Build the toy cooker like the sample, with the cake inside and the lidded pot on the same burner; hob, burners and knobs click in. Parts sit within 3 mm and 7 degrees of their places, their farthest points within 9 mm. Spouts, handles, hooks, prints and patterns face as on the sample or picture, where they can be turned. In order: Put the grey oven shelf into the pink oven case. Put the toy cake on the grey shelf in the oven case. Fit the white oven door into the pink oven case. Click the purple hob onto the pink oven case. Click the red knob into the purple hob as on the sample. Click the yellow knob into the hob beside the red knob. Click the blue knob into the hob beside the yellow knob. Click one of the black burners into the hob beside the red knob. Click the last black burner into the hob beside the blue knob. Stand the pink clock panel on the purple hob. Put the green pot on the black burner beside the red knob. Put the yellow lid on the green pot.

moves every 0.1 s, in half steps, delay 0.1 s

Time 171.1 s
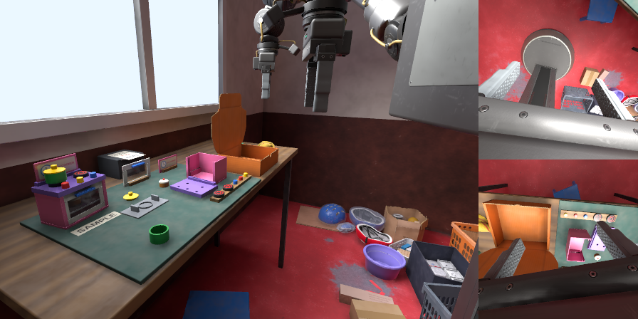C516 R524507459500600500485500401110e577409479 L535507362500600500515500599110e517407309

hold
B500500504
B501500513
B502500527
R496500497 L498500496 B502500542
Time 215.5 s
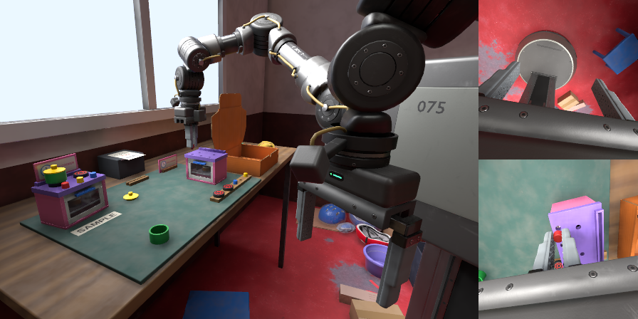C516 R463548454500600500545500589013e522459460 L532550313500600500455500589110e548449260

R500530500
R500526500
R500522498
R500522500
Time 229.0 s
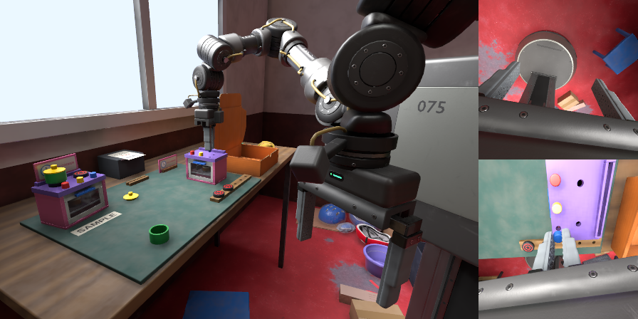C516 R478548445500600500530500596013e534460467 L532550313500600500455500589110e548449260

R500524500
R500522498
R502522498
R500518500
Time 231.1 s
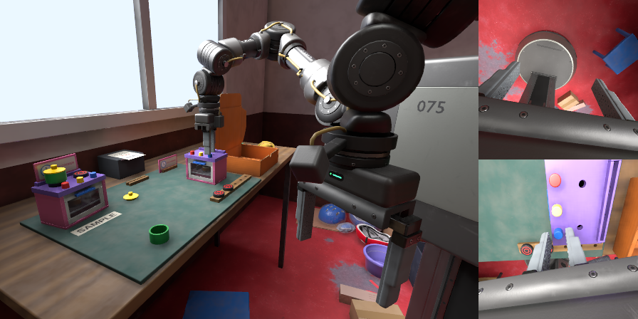C516 R479550445500600500528500596023e533462467 L532550313500600500455500589110e548449260

R524474427500452500500
R528506413500444500500
R529544409500442498500
R526572417500448498500
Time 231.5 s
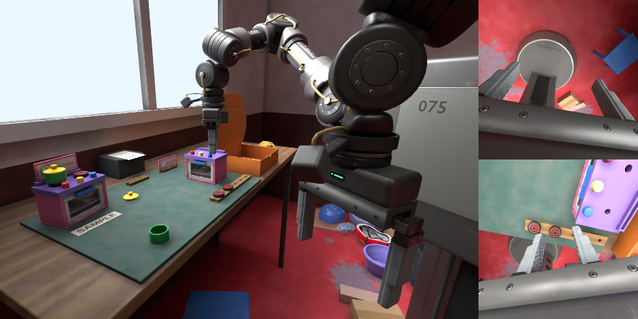C516 R483547430499600501496499600049e533458464 L532550313500600500455500589110e548449260

R522588430498456500500
R518588444498464500500
R513568463498476500500
R509544479498486500500
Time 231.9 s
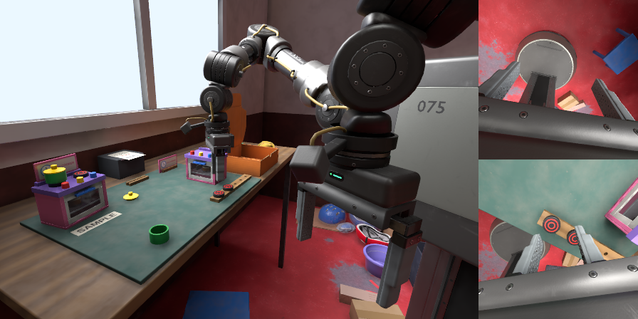C516 R488563417500600501467499594050e519465463 L532550313500600500455500589110e548449260

R503520490
hold
hold
hold
R500514498
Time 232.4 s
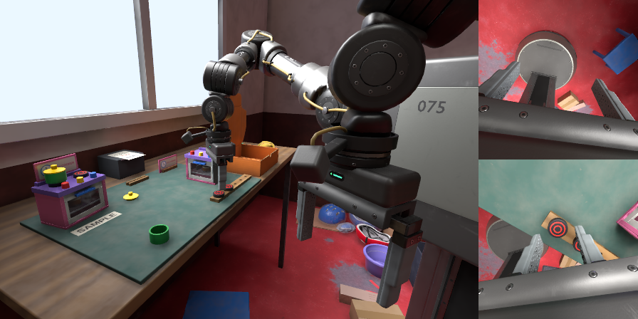C516 R488567415500600500464500593050e515469463 L532550313500600500455500589110e548449260

R500528498
R500536498
R500532500
R500520500
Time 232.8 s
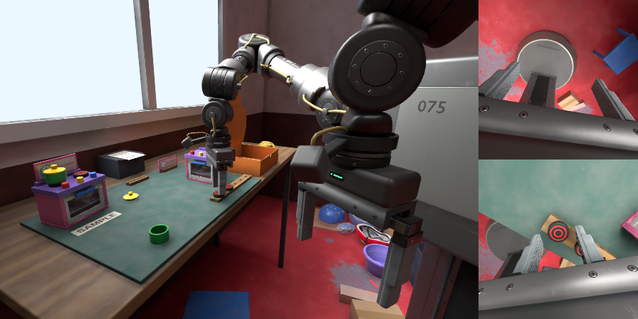C516 R488572415500600500464500593050e513472463 L532550313500600500455500589110e548449260

hold
hold
R500500500500500500478
R500500500
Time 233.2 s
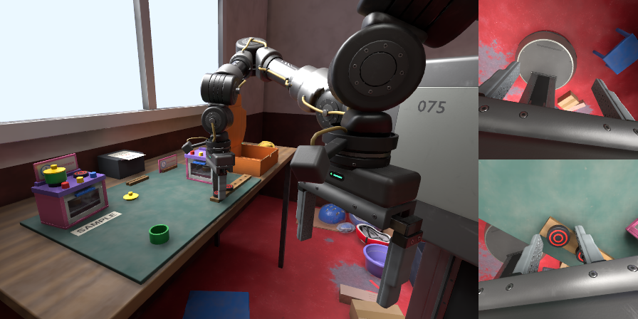C516 R488574415500600500464500593050e512475463 L532550313500600500455500589110e548449260

hold
hold
hold
hold
R500500500500500500495
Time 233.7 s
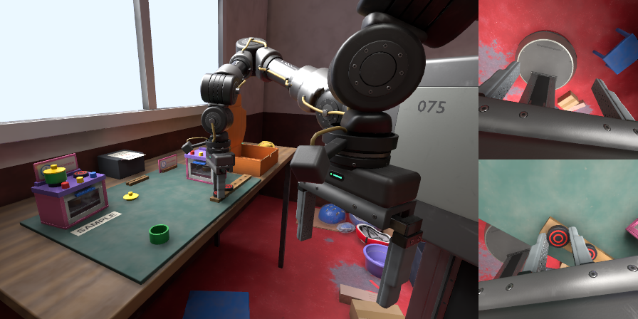C516 R488574415500600500464500593032e511475463 L532550313500600500455500589110e548449260

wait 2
R500484500
R500468502500498500500
R494440515500492500500
R487420533502484500500
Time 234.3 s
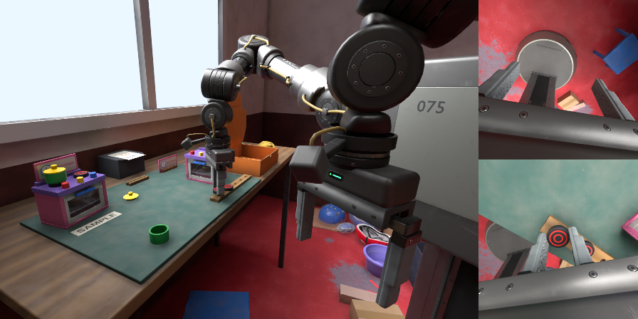C516 R488570416500600500463501593032e513473463 L532550313500600500455500589110e548449260

R476406555502476500500
R468408572500468500500e570446504
R461418588500460500500
R456428597500454500500
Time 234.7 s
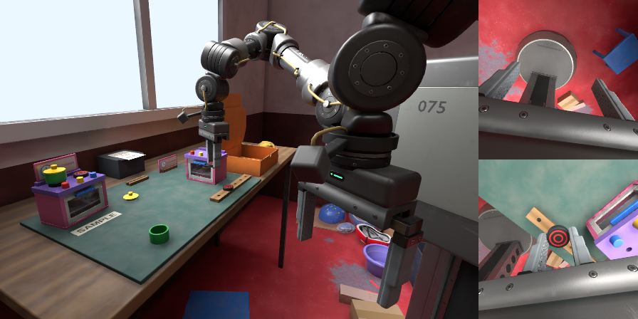C516 R483553427500600500447500585032e525463465 L532550313500600500455500589110e548449260

R453450603502452500500
R451468608502450500500
R453494603502452500500
R457512593502456500500
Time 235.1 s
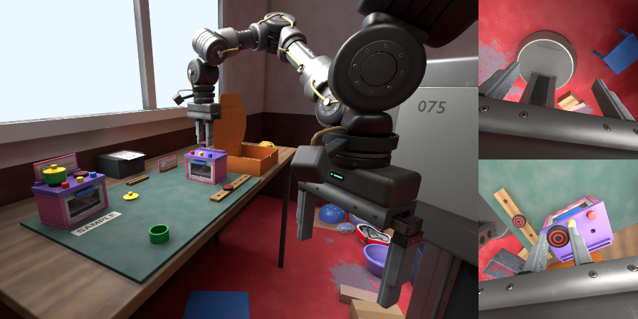C516 R473543448500600499422501563032e532457464 L532550313500600500455500589110e548449260

R469520566502468500500
R480520544502480500500
R491512519502490500500
hold
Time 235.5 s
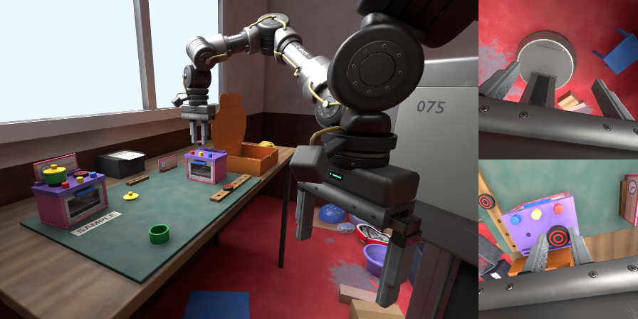C516 R468546460500600500412500547032e528458463 L532550313500600500455500589110e548449260

hold
hold
hold
R500510500
R500520498
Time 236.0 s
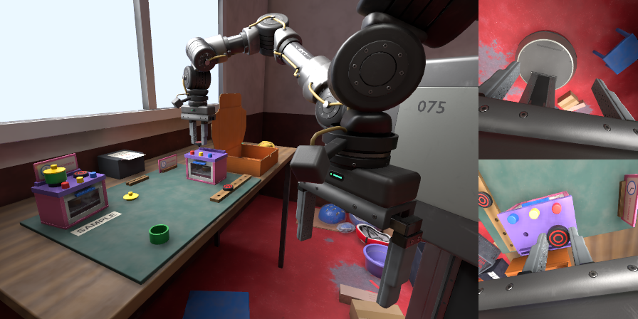C516 R468547460500600500411500546032e528458463 L532550313500600500455500589110e548449260

R500526498
R500526500
R500522500
R502520498
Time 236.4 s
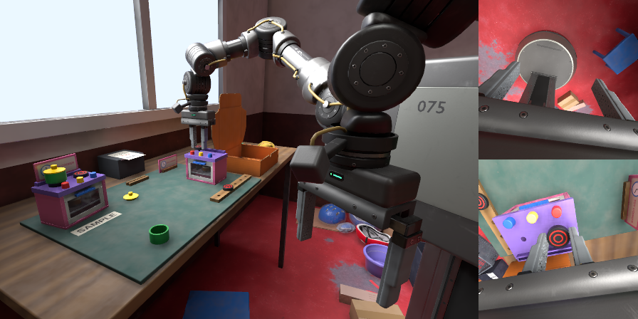C516 R468551460500600500411500546032e527461464 L532550313500600500455500589110e548449260

R500518498
R500520500
R500514500
hold
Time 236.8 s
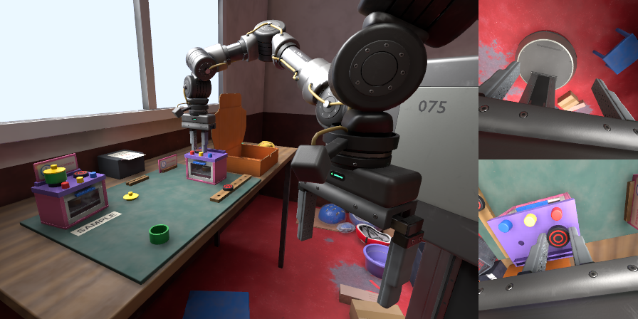C516 R468554460500600500411500546032e526463465 L532550313500600500455500589110e548449260

hold
R500506500
R500500500498500500510
R500500500498500500509
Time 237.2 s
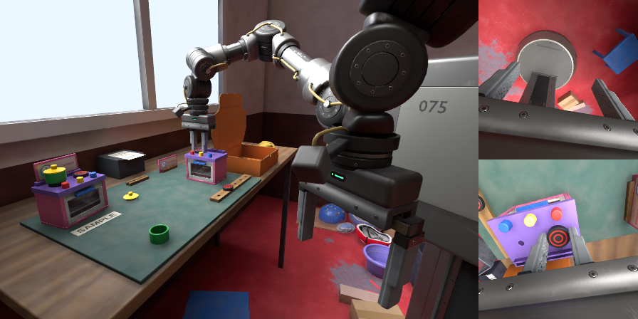C516 R468554460500600500411500546032e526463465 L532550313500600500455500589110e548449260

hold
hold
hold
hold
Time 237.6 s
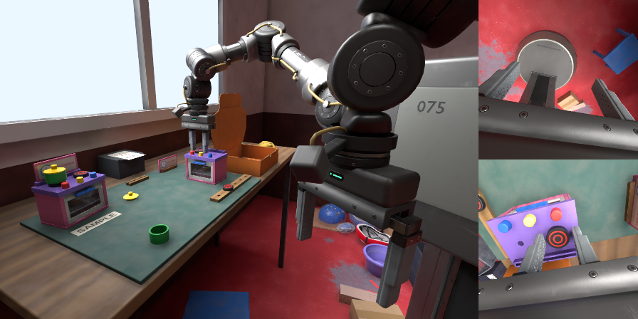C516 R468554460500600500411500546041e526463465 L532550313500600500455500589110e548449260

hold
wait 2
R500486498
R503472496502498500500
R517458478502486500500
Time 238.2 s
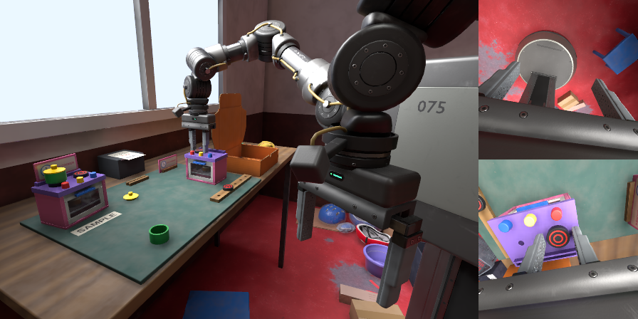C516 R468553460500600500411500546041e527462465 L532550313500600500455500589110e548449260

R537456455500474500509
R556462433500460500500
R568478419500452500500
R570502415500450500500
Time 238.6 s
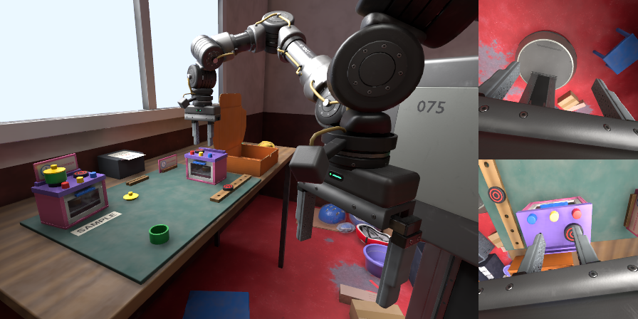C516 R474545452500600500405500531048e533456463 L532550313500600500455500589110e548449260

R568522415498450500500
R563548422498454498500
R558570429498458498500
R544586448498468500500
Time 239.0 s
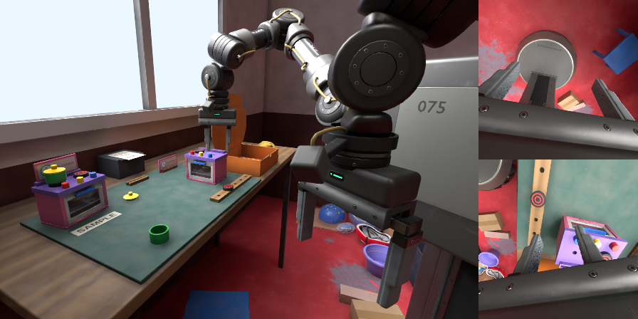C516 R487549436499600501400499498050e538455464 L532550313500600500455500589110e548449260

R529586464498478500500
R515566480
R508544489500494500500
R503520496
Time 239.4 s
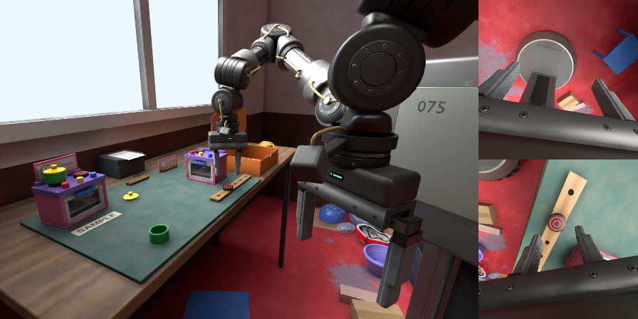C516 R494565428500600500402500481050e530465468 L532550313500600500455500589110e548449260

hold
hold
hold
R500514498
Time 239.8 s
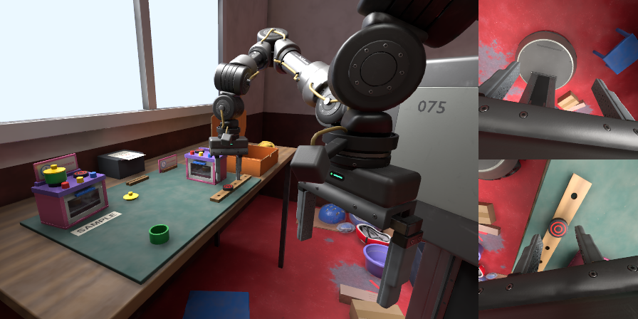C516 R494567428500600500402500480050e529467468 L532550313500600500455500589110e548449260

R500528498
R500536498
R500532500
R500520500
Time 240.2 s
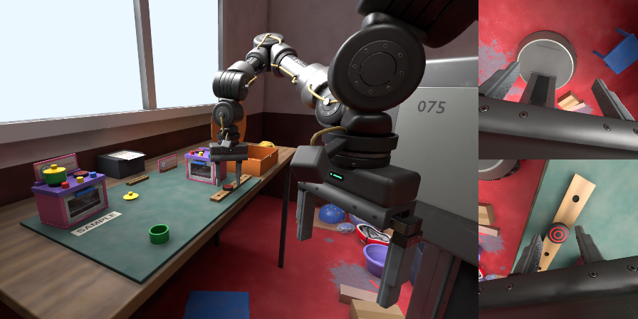C516 R494573427500600500402500480050e526470469 L532550313500600500455500589110e548449260

hold
hold
R500500498500500500478
R500500500
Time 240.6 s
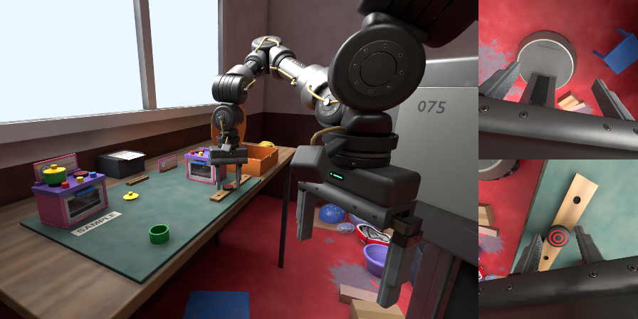C516 R494574427500600500402500480050e525472469 L532550313500600500455500589110e548449260

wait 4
R500500500500500500495
hold
hold
R500486498
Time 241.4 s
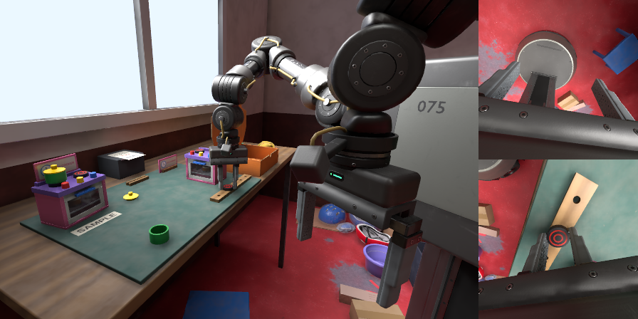C516 R494574428500600500402500480032e525472470 L532550313500600500455500589110e548449260

R500470500
R497440504500504500500
R496416512500508500500
R486398528500516500500
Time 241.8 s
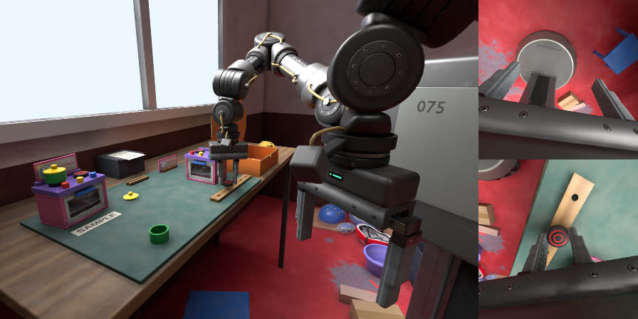C516 R494569428500600500402500481032e528468469 L532550313500600500455500589110e548449260

R478400545500524500500
R466416568500536500500
R458440581500544498500
R456470585500546498500
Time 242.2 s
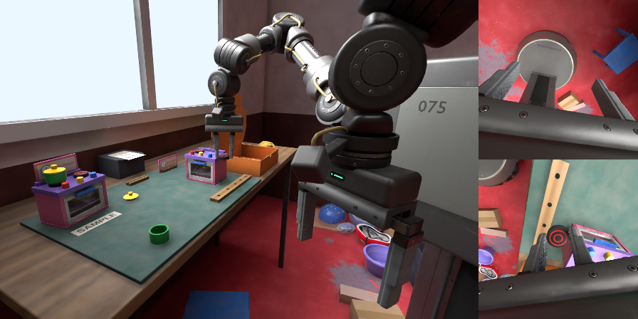C516 R490550436499600500400499497032e540456465 L532550313500600500455500589110e548449260

R459490579500544500500
R471504561502534500500
R483508538502520500500
R494508517502508500500
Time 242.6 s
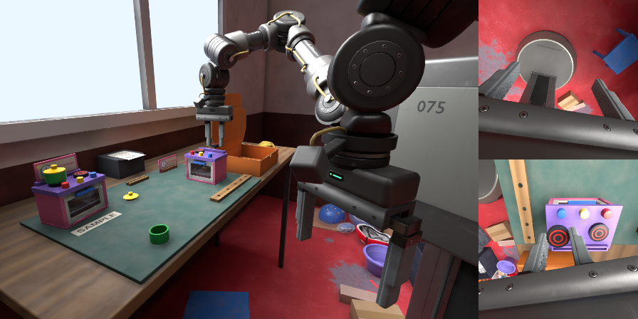C516 R482546451500600499403501526032e540455465 L532550313500600500455500589110e548449260

hold
hold
hold
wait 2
R499498496
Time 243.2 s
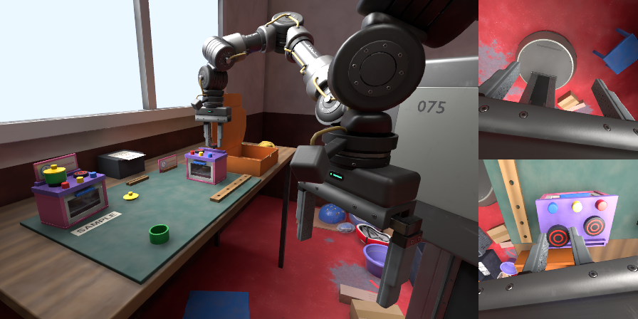C516 R481547454500600500404500529032e539456466 L532550313500600500455500589110e548449260

hold
hold
hold
R502510500
R502520500
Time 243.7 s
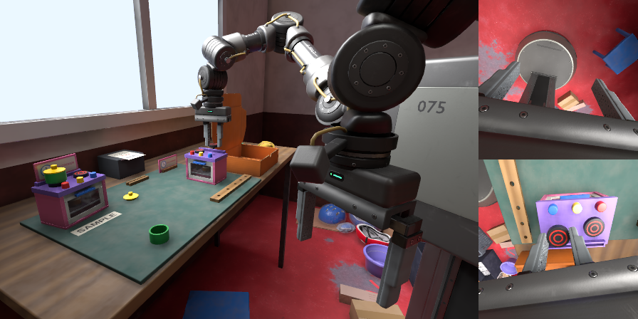C516 R481547453500600500404500529032e539456465 L532550313500600500455500589110e548449260

R500526498
R498524498
R500522500
R502520500
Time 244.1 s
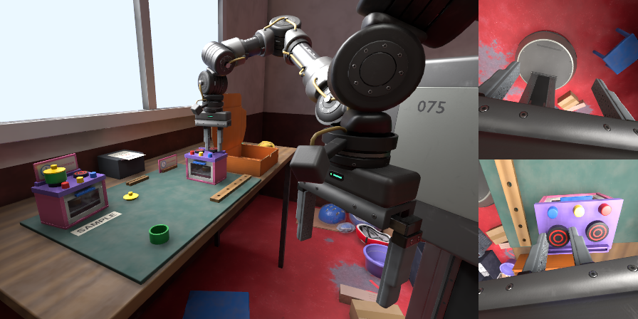C516 R481551453500600500404500529032e537459467 L532550313500600500455500589110e548449260

R502518500
R502524500
R502526500
R500524498498500498500
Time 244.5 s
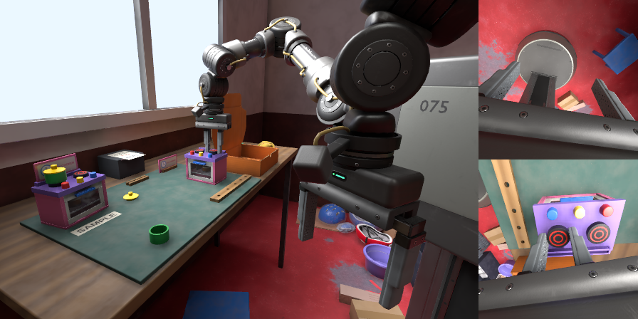C516 R481552453499600501404499529032e537460467 L532550313500600500455500589110e548449260

hold
hold
R501522496498500498490
R500526498
